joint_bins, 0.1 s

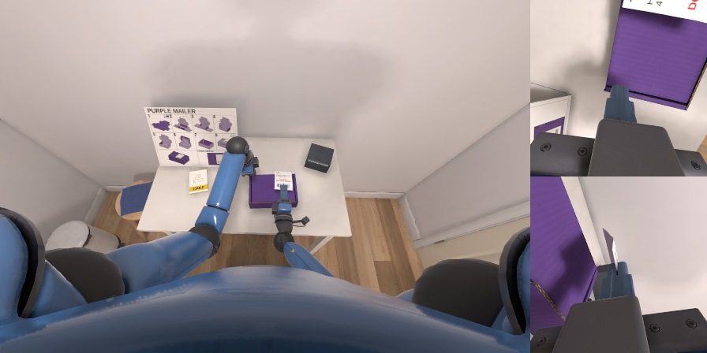R joints -41 -15 87 -101 -43 21, 480 -66 943, 100 -2 -9, 9 -3 100, 0. L joints -14 17 86 7 -93 -72, 558 70 937, 15 -17 -97, -99 -8 -14, 0. Torso joints 789. Base. Camera 96 2 1699, 50 1 -86, 3 -100 0

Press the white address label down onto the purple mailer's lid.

121 130 124 128 124 129 0 128 128 129 128 128 128 0 128 128 128 128
